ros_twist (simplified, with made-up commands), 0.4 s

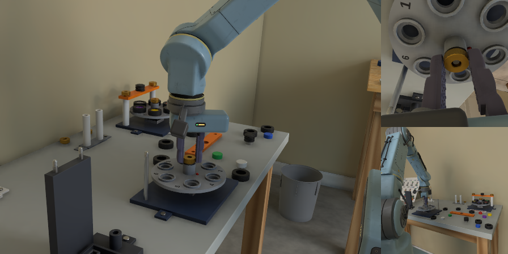R 514 252 79, 1 -1 -100, -84 -53 0, 23. Base. Camera 224 867 367, 39 -86 -32, -90 -43 5

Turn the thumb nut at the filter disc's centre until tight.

twist: {linear: {x: 0.002, y: -0.008, z: 0.000}, angular: {x: 0.01, y: -0.02, z: -0.71}}
gripper: {position: 0.015}
cmd_vel: {linear: {x: 0.000, y: 0.000}, angular: {z: 0.000}}
